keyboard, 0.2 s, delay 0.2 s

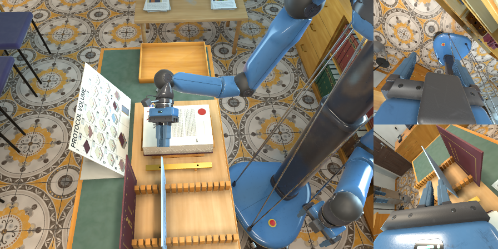R -76 838 484, -1 49 -87, -90 38 22, 15. L 416 938 227, 0 100 0, -48 0 88, 94. Base. Camera 1105, 1 83 56, 100 -1 0

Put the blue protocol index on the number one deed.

R> a1 r7 s40 i4 q5 j6
